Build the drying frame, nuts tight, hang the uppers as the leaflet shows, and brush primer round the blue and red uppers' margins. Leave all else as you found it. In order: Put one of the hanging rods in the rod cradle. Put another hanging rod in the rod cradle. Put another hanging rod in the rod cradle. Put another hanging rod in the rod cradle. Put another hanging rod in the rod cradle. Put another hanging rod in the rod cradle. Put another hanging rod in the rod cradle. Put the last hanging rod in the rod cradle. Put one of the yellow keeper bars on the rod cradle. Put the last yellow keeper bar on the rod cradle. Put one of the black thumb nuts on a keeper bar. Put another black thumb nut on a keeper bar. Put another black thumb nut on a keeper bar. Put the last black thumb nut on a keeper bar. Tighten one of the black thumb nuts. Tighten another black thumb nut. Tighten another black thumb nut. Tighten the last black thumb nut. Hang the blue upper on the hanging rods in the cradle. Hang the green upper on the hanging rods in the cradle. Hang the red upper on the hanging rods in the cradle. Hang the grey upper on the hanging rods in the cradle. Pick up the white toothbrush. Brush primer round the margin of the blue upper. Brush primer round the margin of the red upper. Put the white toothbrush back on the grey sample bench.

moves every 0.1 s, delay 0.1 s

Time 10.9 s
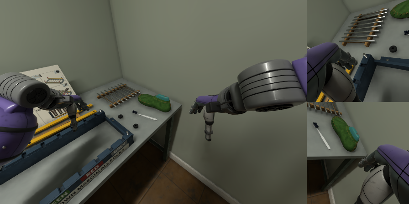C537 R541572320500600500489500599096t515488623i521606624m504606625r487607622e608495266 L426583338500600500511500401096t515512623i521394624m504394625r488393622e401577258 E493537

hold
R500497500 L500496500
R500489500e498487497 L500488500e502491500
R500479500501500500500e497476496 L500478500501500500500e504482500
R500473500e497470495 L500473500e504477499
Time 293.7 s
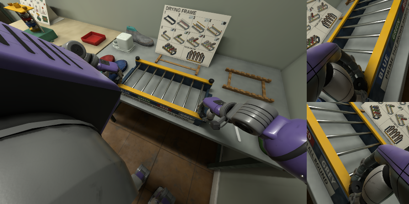C557 R557615308500600499496501600019t514529624i524562626m506563626r490541557e604559224 L450615359500600501404500470019t514470624i524435625m507436625r490458557e393555291 E540557

R499500499500541499500i499491497m499490496r500501499e480521521 L500500498500538500500
R499500499500541499500 L500500499500538500500
R499500499500539500500e478512527 L499500499499536500500
R498500499499536500500 L500500499499533500500
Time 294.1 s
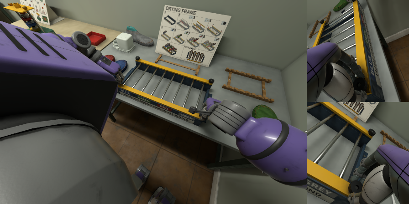C557 R557615308500600500553500585019t515528624i524562626m506562626r490543555e596568231 L450615360500600500403500525019t514470624i524435625m507437625r490457556e398551304 E540557

R498500499499528499500 L499500499500525501500e514476526
R498500499499515499500 L498499499500513501500
hold
hold
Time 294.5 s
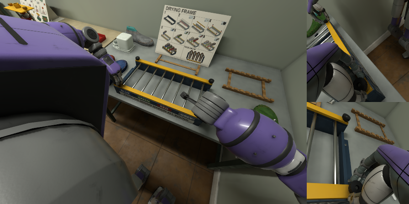C557 R557615308500600500582500558019t515528624i524562626m506562626r490543555e589572239 L450615360500600500418500558019t514470624i524435625m507436626r490457556e403542315 E540557

Rt502511497i498493498m500493497 L499500499500499500500t502490497i499504499m499507497
R498499499500496500500t501504499i499497499m500497499 L499500499500497500500t501496499i500501500m500503499
R498499499500484500500t500499500i500501500m500501500 L500500499500486500500t500501500i500499500m500499500e491518484
R498500499499471500500t500499500m500501500e521486484 L500500499500473500500t500501500i500499500
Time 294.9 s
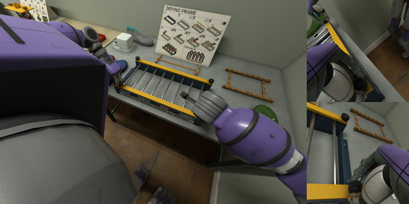C557 R557615308500600500581500558019t515528624i524562626m506563626r490543555e589572239 L450615360500600500418500557020t513470624i524435625m506436626r490457556e403542315 E540557

R498500499499464500500t500498500i500501500m500502500 L499500499500466500500t501501500i500498500m500498500
R499500499500456500500t500497500i500502500m500502500 L499500500500460501500t501502500i500497500m500498500
R500500499500448500500e526473472 L499501500501453501500i500499500
R499500499500444500500t500499500i500502499m500501499 L499500500501449500500i500501500
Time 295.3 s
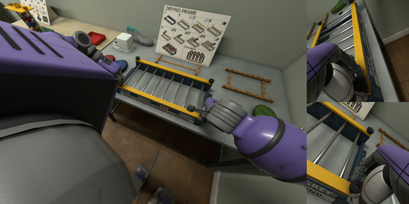C557 R557615308500600499542500591024t515526624i524565626m506566626r490543555e598565230 L450615359499600499401500513024t513473624i524433625m506433626r490457556e397552302 E540557

R500500499500445501500e519462491 L500499500501450500500m500499500r500500501
R501500500500451501500 L500500500500455499500e493509469
R502499501500460501500i500500501 L500499500500463499500
R501499502500463501500m500498499 L500500501500465500500e501515482
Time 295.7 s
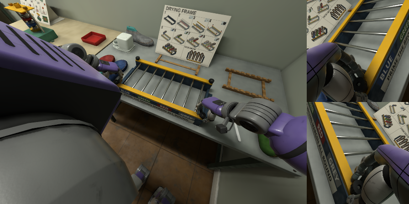C557 R556615308501600499465501594027t515525624i524567625m506568626r490543555e606550225 L450615359499600500417499445026t513474624i524433625m507432626r490457557e391557286 E540557

R501500501500464500500i500499500 L500501500500467500500
R500499501500464500500i500501499m500501500r500499503 L500500500500466500500
R500499501500463500500r500499504e488521513 L500500500501465500500
R499501500500456501500t500501500i500501500m500501501r500498506 L500501501500460500500
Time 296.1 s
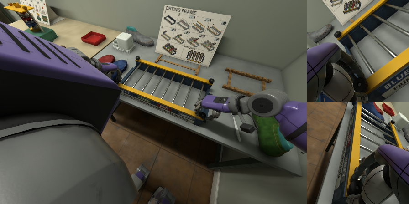C557 R557614308501600500421501562026t515525624i524566625m506566625r490543556e606546231 L450614359500600499454499411026t513474624i524433625m507432626r490457557e393564279 E540557

R499501499499449501500r500499506 L500500501500454500500
R499500500500445500500r500499505 L500500501500450501500
R499500500500445500500r500500504 L500500501500450501500
R500499501500462500500 L500499501501465501500r500501502
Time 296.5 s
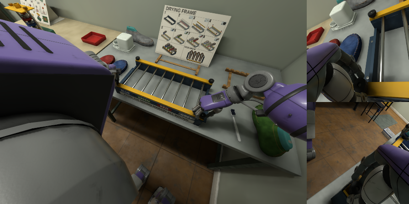C557 R557615308500600500400500495027t515525624i524568625m506568626r490541563e597553243 L450615359500600499518499402026t513474624i524434625m506432626r490457557e402578281 E540557

R500499501500484499500t499501500r500500501 L499499500500486501500t501500500r500501503
Rt499502500 L499500499
L499500500500500500500
L500501500
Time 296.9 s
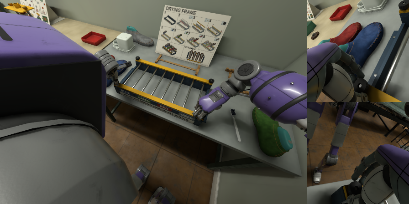C557 R557615308499600500408499461027t515525625i524567625m506568626r490541565e591552252 L450615360500600500548500412026t514474625i524434625m507432626r490458560e409583286 E540557

Rt500502499 Li500499500r500501502
Rt500502499i499498500m501497499r500500501 Lt501497500i500501500m500503499r500501506
Ri499495500m501494500 L500500500500501500500t501494500i500505500m500506499r500501506
R500500500500501500500t500501500 L500500500500502500500
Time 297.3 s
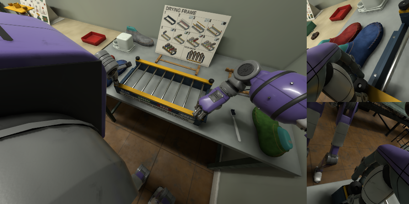C557 R557615308500600500408500462026t515526624i524567625m506567626r490541565e591552252 L450615359500600500548500412026t514474625i524434625m506432626r490459562e409583285 E540557

R500500500500502500500t500500501i500495500m500495500 Lt501500500i500505500m500505500
R500500500500503500500i500495500m500499499e503497498 L500500500500502500500t500497499i499501500m499500500
R500500500500510500500t500502500i500499500m500498499e507497493 L500500500500509500500t501492498i499503499m500501499r500500499
R501500500500520500500t501508498i500499499m499497499r500500499 L500500500500519500500t501486496i499505498m500503498r500500497
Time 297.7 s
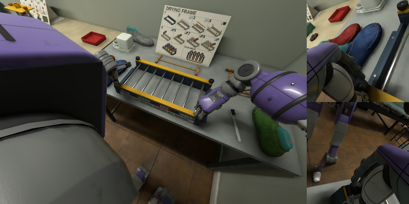C557 R556615308500600500407500464022t515525625i524562626m507562626r490541566e591552251 L450615360500600500546500411021t515473625i524437626m506437626r490460566e408583285 E540557

R501500500500530500500t501512497i499497498m499494498r500500497 L501500500500527500500t501484496i499507498m500505498
R500501500500537500500t502512497i499495498 L501500500500533500500r500500497
R500500499500540500500t502512497i499494498m500493497r500500497e521499467 L501500500500537500500r500500497
R500500499500541500500t502513496m500493497r500500497 L500500500500538500500i499508498m500505498
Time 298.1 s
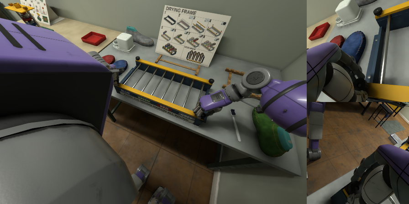C557 R557615308500600500400500503020t514527624i524562625m506562625r490541564e598553242 L450615359499600500511500401019t515471624i524436626m506437625r490460563e401576280 E540557

R500500500500540500500t502513497 L500500500499537499500r500500497
R500500499500540500500r500500497 L500500499499537499500
R500500499501540500500r500500497e512489480 L500500499500537500500r500499497
R500500498501539500500e507500483 L500500499500535500500
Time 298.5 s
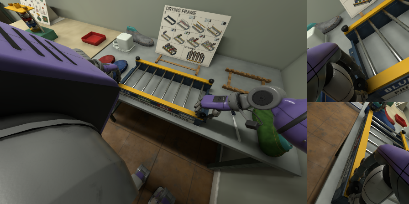C557 R557615308501600499420501560019t514528624i524562625m506562625r490541561e605551230 L450615359500600499456499410019t515470624i525436626m506437625r490459560e393563280 E540557

R500500498500538500500r500501497e501515484 L500500499500535500500
R499500499500539500500 L500500499500536500500t500487497m500506498r500499498
R500500499500541500500 L500500499500538499500
R500500499500541500500t503511497i499493498m500491497r500501499 L500500498500537499500
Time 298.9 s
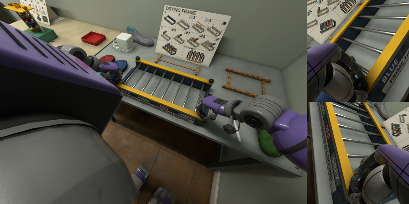C557 R557615308500600499465501594019t514528624i524562625m506563625r490541557e605554224 L450615359499600500417499445019t515470624i525436626m506437625r490458557e391554286 E540557

R499500499500542500500 L499500498500538500500
R499500499500541499500e484522514 L499500499500537500500
R499500499500541499500 L499500499499537500500
R499500499500541499500 L499500499499538500500t503488497r500499499
